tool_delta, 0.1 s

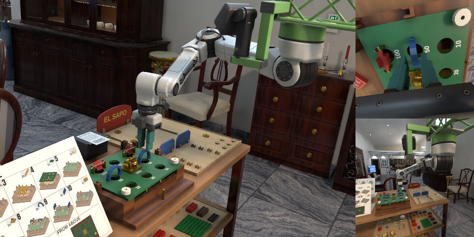R -70 576 1263, 0 100 0, 84 0 -54, 24. Base. Camera 720, 3 35 94, 100 -8 0

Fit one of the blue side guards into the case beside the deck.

R524494484500500500500 B500500500
